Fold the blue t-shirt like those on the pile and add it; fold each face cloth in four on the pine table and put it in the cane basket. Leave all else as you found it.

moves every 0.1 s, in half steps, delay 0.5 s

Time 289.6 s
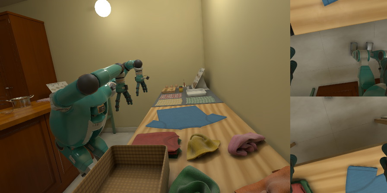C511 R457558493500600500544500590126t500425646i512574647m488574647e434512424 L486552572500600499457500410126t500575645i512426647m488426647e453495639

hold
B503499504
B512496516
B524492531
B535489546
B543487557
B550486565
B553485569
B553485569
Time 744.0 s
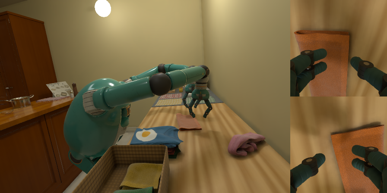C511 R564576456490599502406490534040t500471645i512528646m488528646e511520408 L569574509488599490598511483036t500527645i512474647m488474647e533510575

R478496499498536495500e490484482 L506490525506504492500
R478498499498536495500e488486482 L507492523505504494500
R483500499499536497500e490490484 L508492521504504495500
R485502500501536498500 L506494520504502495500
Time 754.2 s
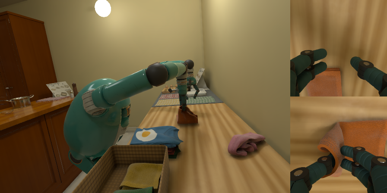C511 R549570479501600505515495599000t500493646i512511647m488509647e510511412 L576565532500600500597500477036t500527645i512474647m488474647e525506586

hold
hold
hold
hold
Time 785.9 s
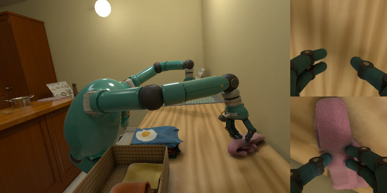C511 R587585397520598497460511591020t500481645i512518647m488518646e502528387 L576565531500600500597500477036t500527645i512474647m488474647e525506587

R500502500
hold
R500502500i500501500
hold
R497502507
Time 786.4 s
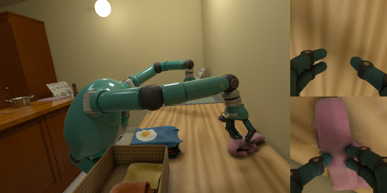C511 R588585397520598497460511591020t500481645i512518647m488518646e502529387 L576565531500600500597500477036t500527645i512474647m488474647e525506587

R488504521501500503500
R483504534
R479504541500502504500t500500499
R478504545502504505500
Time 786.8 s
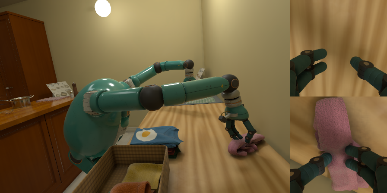C511 R587585397520598497460511591019t500481646i512518646m488518646e502529387 L576565531500600500597500477036t500527645i512474647m488474647e525506586

R478504549503504503500
R480504550501504503500
R481504553501506503500
R482504555503506503500
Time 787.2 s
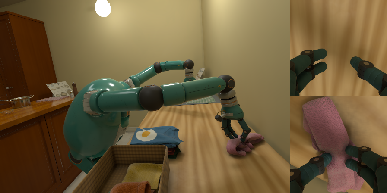C511 R584586404519598497460510591020t500481646i512518646m488518646e501529386 L576565531500600500597500477036t500527645i512474647m488474647e525506586

R483504554503506503500
R483504552501506503500
R487502549501506503500t500501500
R490504546501506503500
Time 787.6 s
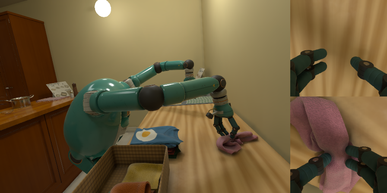C511 R579587415517599497464509593021t500480645i512518646m488518646e502529386 L576565531500600500597500477036t500527645i512474647m488474647e525506586

R490504542502504501500
R492504532502502501500i500500501
Rt500502500
hold
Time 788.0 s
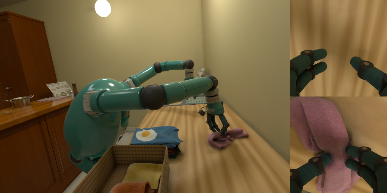C511 R576587426515599498468507594021t500480645i512518646m488518646e503529389 L576565531500600500597500477036t500527645i512474647m488474647e525506586

Ri500499500
hold
R500502509
R499502526501502503500
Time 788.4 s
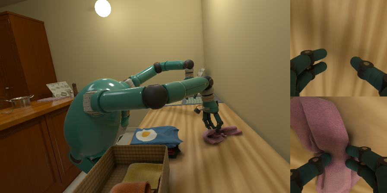C511 R574587433514599498470506595020t500481646i512518647m488518646e505529391 L576565531500600500597500477036t500527645i512474647m488474647e525506586

R498502539501504503500i500499499
R496504544
R493504545501502503500t500502499
R489502548501504503500m500501501
R488502552501504503500
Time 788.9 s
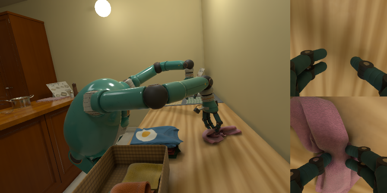C511 R574587437513599498471505596020t500480646i512518647m488518646e506529393 L576565531500600500597500477036t500527645i512474647m488474647e525506586

R486504551501504503500
R482504551501504503500
R477504551501504503500
R474504552500504504500
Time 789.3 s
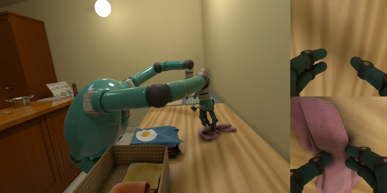C511 R572588447511599498473505596020t500481645i512518646m488518647e509530398 L576565531500600500597500477036t500527645i512474647m488474647e525506586

R472504553500504504500t500502500
R469504550503506503500m500500499
R463504543503506503500
R461506533500504504500
